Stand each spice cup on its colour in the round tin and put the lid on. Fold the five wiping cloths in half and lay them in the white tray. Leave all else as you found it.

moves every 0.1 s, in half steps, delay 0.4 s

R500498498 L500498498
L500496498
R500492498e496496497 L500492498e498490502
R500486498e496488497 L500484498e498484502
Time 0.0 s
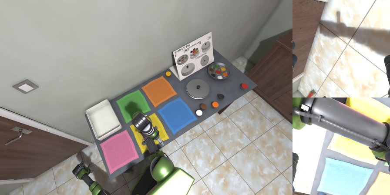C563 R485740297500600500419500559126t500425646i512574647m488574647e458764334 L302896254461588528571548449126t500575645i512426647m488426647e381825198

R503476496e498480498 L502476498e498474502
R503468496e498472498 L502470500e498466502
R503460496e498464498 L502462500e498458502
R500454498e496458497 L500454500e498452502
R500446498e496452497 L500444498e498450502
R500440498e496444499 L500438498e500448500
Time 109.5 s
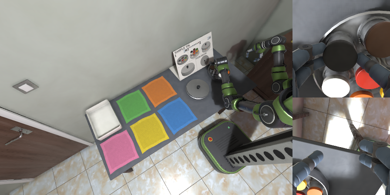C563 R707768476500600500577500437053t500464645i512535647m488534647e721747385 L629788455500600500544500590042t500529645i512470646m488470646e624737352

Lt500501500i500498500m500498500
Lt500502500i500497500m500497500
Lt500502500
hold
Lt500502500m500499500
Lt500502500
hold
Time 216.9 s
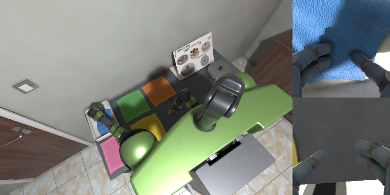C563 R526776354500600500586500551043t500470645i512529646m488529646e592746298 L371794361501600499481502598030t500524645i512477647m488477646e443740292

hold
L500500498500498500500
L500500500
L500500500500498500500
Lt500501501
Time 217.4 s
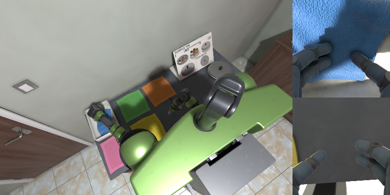C563 R526776354500600500586500551043t500470645i512529646m488529646e592746298 L371794362500600499480501598030t500524645i512477647m488477647e443740292

L500502500500498500500
hold
L500502498500498500500
L500500498m500500499
L500500498500498500500t500502500
hold
L500502500500498502500
Lt500501500
L500500500500498500500
L500500500500498500500
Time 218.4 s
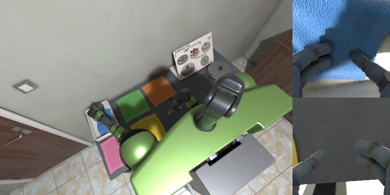C563 R526776354500600500586500551043t500470645i512529646m488529646e592746298 L371794362501600499478501598030t500524646i512477647m488477646e443740293

hold
L500500498500498500500m500500501
L500500498
L500500498500498500500
L500502500500498500500
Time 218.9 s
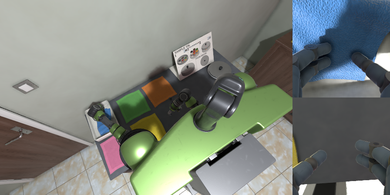C563 R526776354500600500586500551043t500470645i512529646m488529646e592746298 L371794362500600499477501597030t500524645i512477647m488477646e443740293

hold
L500500500500498500500
hold
L500500500500498500500t500501500
Lt500501500
L500502498500496500500t500500501
L500502498t500500501
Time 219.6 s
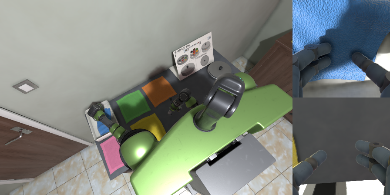C563 R526776354500600500586500551043t500470645i512529646m488529646e592746298 L370794362501600498475502597030t500524645i512477647m488477647e443740293

Lm500500499
Lt500500499
L500502500500498502500
hold
L500500498500498500500
L500500498500498500500t500501501
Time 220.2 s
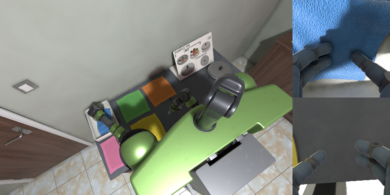C563 R526776354500600500586500551043t500470645i512529646m488529646e592746298 L370794363501600499473502596030t500524646i512477647m488477646e443739293

Lm500500501
L500500500500498500500
hold
L500500500500498500500
Lm500501500
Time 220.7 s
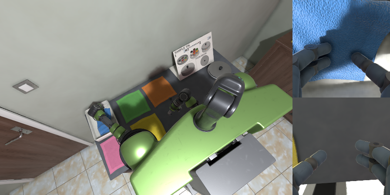C563 R526776354500600500586500551043t500470645i512529646m488529646e592746298 L370795363500600499472501596030t500524645i512477647m488477646e443740293

L500502498500498500500
L500502498500498500500
hold
L500500500500498500500
hold
L500500500500498500500
L500502498
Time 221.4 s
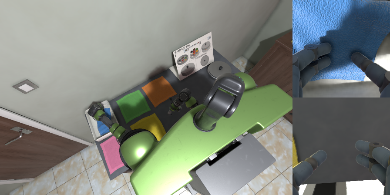C563 R526776354500600500586500551043t500470645i512529646m488529646e592746298 L370794363500600499471502596030t500524646i512477647m488477647e443739293

L500502498500498500500
hold
L500500498500498500500t500501500m500501499
hold
L500502500500498502500
hold
L500500500500498500500
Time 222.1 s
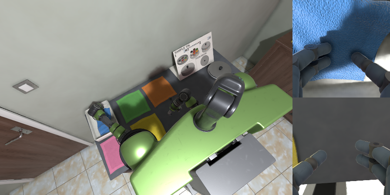C563 R526776354500600500586500551043t500470645i512529646m488529646e592746298 L370794363501600499469502595030t500524646i512477647m488477647e442739293

L500500498500498500500
Lm500500501
L500502498500498500500
hold
hold
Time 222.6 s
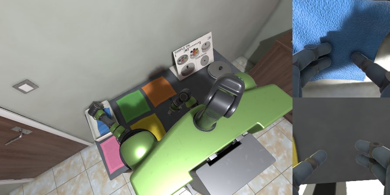C563 R526776354500600500586500551043t500470645i512529646m488529646e592746298 L369794363500600499468502595030t500524645i512477647m488478646e442739294

hold
hold
L500500500500498500500
hold
Lm500499500
L502502500500498500500
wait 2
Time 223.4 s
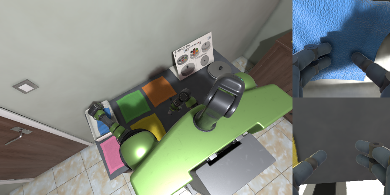C563 R526776354500600500586500551043t500470645i512529646m488529646e592746298 L369794363500600499466501594030t500524645i512477647m488477647e442739294

L500500498500498500500t500500501
hold
L500500500
L500502500500498500500
Lt500501500m500501500
L500502500500498500500
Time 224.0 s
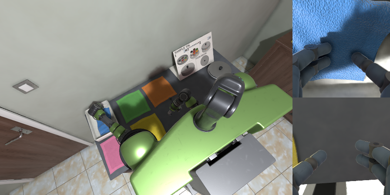C563 R526776354500600500586500551043t500470645i512529646m488529646e592746298 L369794364500600499465502594030t500524645i512477647m488477647e442739294

hold
L502500500500498500500
hold
L500500500500498500500
hold
L500502500500498500500
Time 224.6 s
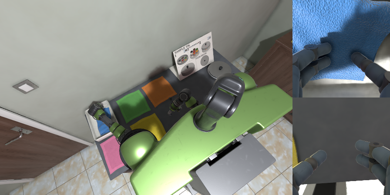C563 R526776354500600500586500551043t500470645i512529646m488529646e592746298 L369794364501600499464501593030t500524646i512477647m488477647e442739294

hold
hold
L500500500500498500500t500502500
Li500500499
hold
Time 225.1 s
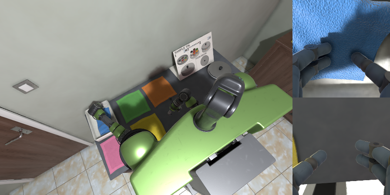C563 R526776354500600500586500551043t500470645i512529646m488529646e592746298 L369794364501600499463502593030t500524646i512477647m488477647e442739294

L502500500500498500500t500501500
Lm500501499
Li500500501
L500500500500498500500
hold
L500500500
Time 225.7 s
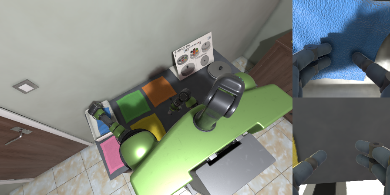C563 R526776354500600500586500551043t500470645i512529646m488529646e592746298 L368794364501600499461502592030t500525645i512477646m488477647e442739294

L500500500500498502500m500500501
hold
L500500500500498500500m500500501
L500500500500498500500
Lt500501500
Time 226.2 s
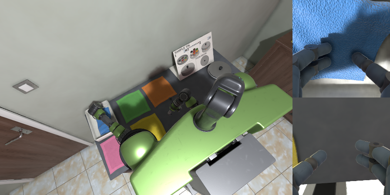C563 R526776354500600500586500551043t500470645i512529646m488529646e592746298 L368794364501600498460502592030t500524645i512477647m488477646e442739294

L500500500500498500500t500501500
Lt500500501
L500500500500498500500t500500501
hold
L500502500500498500500t500500499
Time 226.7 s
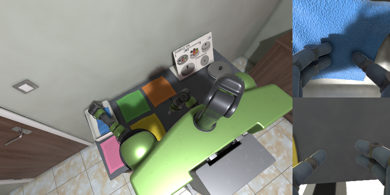C563 R526776354500600500586500551043t500470645i512529646m488529646e592746298 L368794364501600498459502591030t500524645i512477647m488477647e442739295

Lm500500499
L500500500500498500500
Lt500501500
L500500500500498500500t500501501
hold
L500500500500498500500t500497499i500503499m500502499
Lt500494498i500506498m500505499
L500500500500498500500t500495499i500505499m500504500
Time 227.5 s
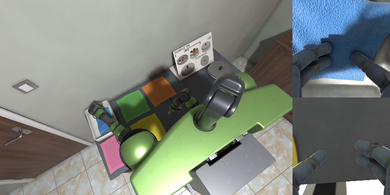C563 R526776354500600500586500551043t500470645i512529646m488529646e592746298 L368795365501600498457502590030t500524645i512477647m488477646e442738295

Lt500498500
L500498500502498500500
hold
L500500500500498502500t500501501i500500501
L500500500500498502500m500500501
L500500500500498500500
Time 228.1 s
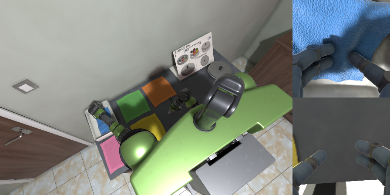C563 R525776354500600500586500551043t500470645i512529646m488529646e592746298 L368795365501600498456502590022t500519644i512481645m488480646e442738295

L500500500500498500500
L500500500500498500500
L502500500500498500500
hold
L500500500500498500500
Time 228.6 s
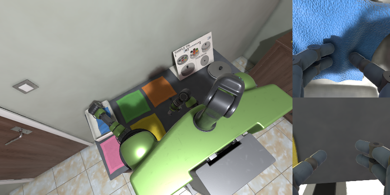C563 R526776354500600500586500551043t500470645i512529646m488529646e592746298 L368795365501600499455502589022t500520645i512481646m488480647e442738295

hold
L500500500500498500500
hold
L502500500500498500500
hold
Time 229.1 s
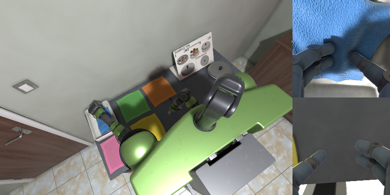C563 R526776354500600500586500551043t500470645i512529646m488529646e592746298 L367794365501600498454502589022t500520645i512481646m488480647e442738295

L500500500500498500500
hold
L500500498500498500500
hold
L500500500500498500500
hold
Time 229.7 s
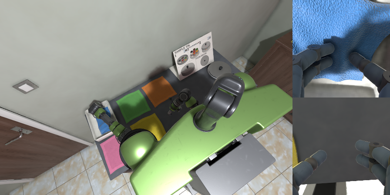C563 R526776354500600500586500551043t500470645i512529646m488529646e592746298 L367794366501600498453502588022t500520645i512481646m488480647e442738296

L500500500500498500500
hold
L502500500502498500500
hold
L500502500500498500500
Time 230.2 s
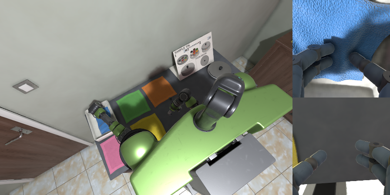C563 R526776354500600500586500551043t500470645i512529646m488529646e592746298 L367794366501600498451502587022t500520645i512481646m488480647e441738296

L500500500500498500500
hold
L500500500500498500500
hold
hold
hold
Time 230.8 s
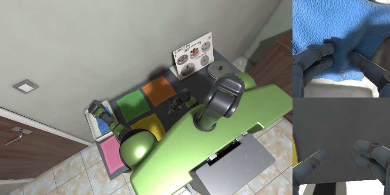C563 R526776354500600500586500551043t500470645i512529646m488529646e592746298 L367794366501600498450502587022t500520645i512481646m488480647e441738296

hold
L502500500502498500500
hold
L500500500500498500500
L500500500500498500500
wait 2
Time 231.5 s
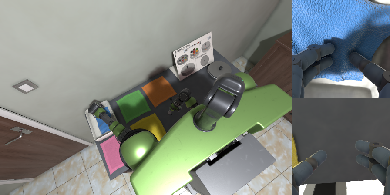C563 R526776354500600500586500551043t500470645i512529646m488529646e592746298 L367794366501600498449502586022t500520645i512481646m488480647e441738296

R496498501 L502488498
R489496502 L500476498
R481494505 L501460496502500502500
R475494506 L501450494
R471492505 L502448490502504502500t500504500i500496500m500497500
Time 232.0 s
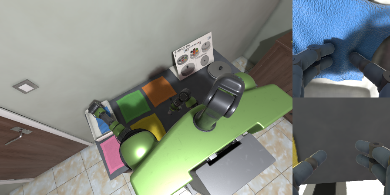C563 R526776354500600500586500551043t500470645i512529646m488529646e592746298 L367794366501600499448502586022t500520645i512481646m488480647e441738296

R468492507 L502452490502510500500
R468492507 L502458488502520500500i500496500
R468492509 L502460486502528500500
R468492509 L503464484500532500500
R468490509 L503466482500536500500
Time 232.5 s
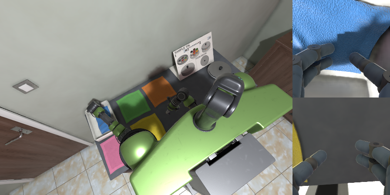C563 R521775355500600500586500551043t500470645i512529646m488529646e590748303 L367787365500600500449500586024t500521645i512481646m488480647e442738295

R468490507 L501474484500538502500
R468490507 L502482488499540504500
R468492507 L501490492499542506500
R468492509 L503492494499544506500
R468492509 L503494494499544506500
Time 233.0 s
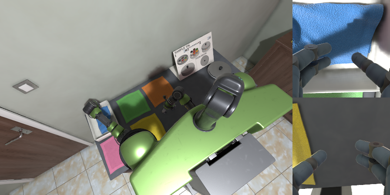C563 R514773357500600500586500551043t500470645i512529646m488529646e586750309 L367779363500600500466500594030t500524645i512477647m488477647e440738294

R468492509 L503496494499546506500
R468492509 L501496492499546508500
R468490509 L501496492499546508500
R468490509 L503496494499546508500
R468492507500502500500 L503496494499546508500
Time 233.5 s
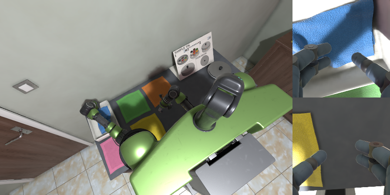C563 R506771359500600500586500551043t500470645i512529646m488529646e579751316 L367776361495600500501500600030t500524645i512477647m488477647e438737293

R468492509 L503496494499544508500
R468492507 L501498494499544506500
R468490509 L501498494499544506500
R468490509 L501498492499546508500
R468490509 L503496492499546508500
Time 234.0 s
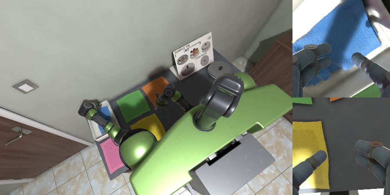C563 R499769361500600500586500551043t500470645i512529646m488529646e574751321 L367776360490599502532502595030t500524645i512477647m488477647e437736294

R470490507 L503496494499546508500
R470492507 L503496494497544508500
R470492509 L503498494497542506500
R470492509 L503498494499538506500
R472492508 L503498496499532504500
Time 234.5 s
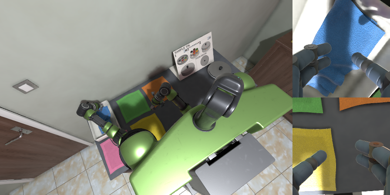C563 R492768363501600500586499551043t500470645i512529646m488529646e568751325 L366776358485599505562505579030t500524645i512477647m488477647e435735294

R477492504 L501498496499524504500
R483494503 L500496498499516504500
L502496498
hold
L504498499500502500500
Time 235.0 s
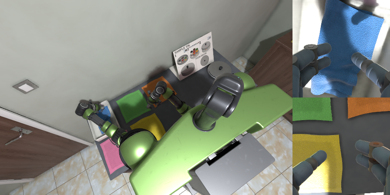C563 R485766365500600500586499551043t500470645i512529646m488529646e562750329 L366776357483598509582509557030t500524645i512477647m488477647e433734295

hold
hold
hold
hold
hold
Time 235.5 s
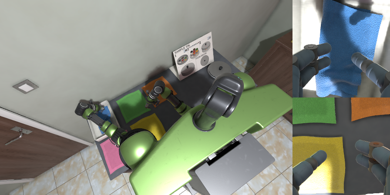C563 R483765366500600500586500551043t500470645i512529646m488529646e560750331 L366776357482598510586511550030t500524645i512477647m488477647e432733295

R504498501
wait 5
L504498501 B500501500
L506498503 B499502500
L507498505 B499503500
R502500498 L507498505 B499504500
L509498508 B498505500
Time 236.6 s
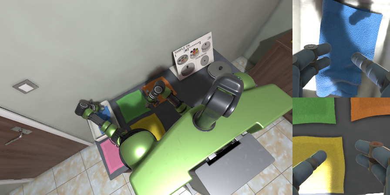C563 R483765366500600500586500551043t500470645i512529646m488529646e560750331 L366776357482598510586510550030t500524645i512477647m488477647e432733295

L511498510 B498506500
L513498510 B498506500
L512498512 B498507500
L514498514 B497508500
L516498515 B497509500
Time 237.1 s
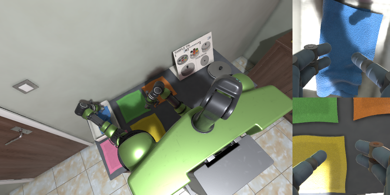C563 R481766364500600500586500551043t500470645i512529646m488529646e559750329 L366776357482598510586510550030t500524645i512477647m488477647e431734294

L518498515 B497509500
L519498517 B497510500
L519498519 B497511499
L521498522 B496511499
L521498522 B496512500
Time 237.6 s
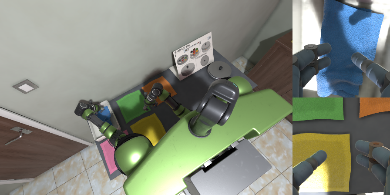C563 R478766361500600500586500551043t500470645i512529646m488529646e556750325 L366776357482598510586510550030t500524645i512477647m488477647e430734292

L523498522 B496513500
L523498522500498500500 B496513500
L524498524 B495513500
L526498526 B495514500
L526496526 B495515500
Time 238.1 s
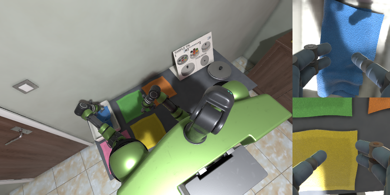C563 R474766356500600500586500551043t500470645i512529646m488529646e552750321 L366776357482598510586511550030t500524645i512477647m488477647e428734289

L526498528 B495515500
L526498528 B495515500
L528498529 B495516500
L530498529 B495516499
L528498529 B495516499
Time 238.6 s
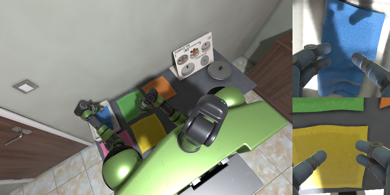C563 R469766350500600500586500551043t500470645i512529646m488529646e547750315 L365776356482598510586511551030t500524645i512477647m488477647e424734285

L528498529 B495516500
L529498531 B495516500
L529498531 B495516500
L529498531 B494517500
L529496531 B494517500
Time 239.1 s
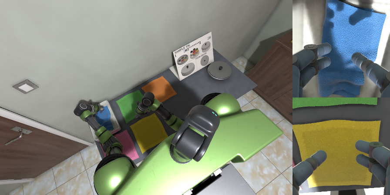C563 R463766344500600500586500550043t500470645i512529646m488529646e541750308 L365776356482598510586511550030t500524645i512477647m488477647e420734282

L528496529 B495516500
L530498529 B495516500
L527500531 B495516499
L529500531 B495516499
L528498529 B495516500
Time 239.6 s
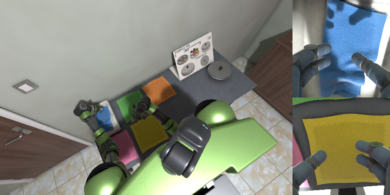C563 R456765336500600500586500550043t500470645i512529646m488529646e534750300 L365776356482598510586511550030t500524645i512477647m488477647e415733277

L528498527 B495515500
L526496526 B495515500
L526496526 B495515500
L526498526 B495514500
L524498526 B495513500
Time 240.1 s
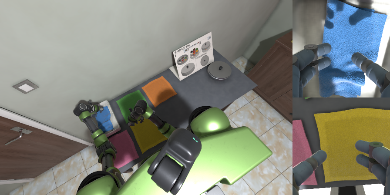C563 R451766330500600500586500550043t500470645i512529646m488529646e529750294 L364776356482598510586511550030t500524645i512477647m488477647e412732274

L524498524 B496513500
L524498524 B496513499
L523500522 B496513499
L521498522 B496512500
L519496519 B496511500
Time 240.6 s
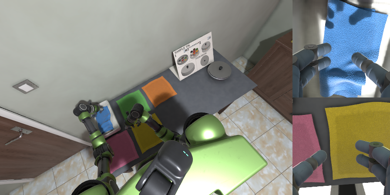C563 R446766323500600500586500550043t500470645i512529646m488529646e524750288 L364776356482598510586511550030t500524645i512477647m488477647e408731271

L519496519 B497510500
L518498517 B497509500
L518500517 B497509500
L516500515 B497508500
L514498512 B498507500
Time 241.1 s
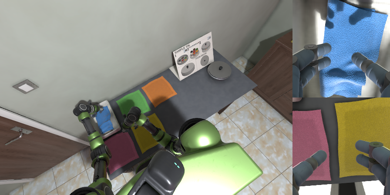C563 R441766318500600500587500550043t500470645i512529646m488529646e519750283 L364776356482598510586511550030t500524645i512477647m488477647e405730268

L513498510 B498506500
L513498510 B498506500
L511498510 B498505500
L509496508 B499504500
L507496505 B499503500
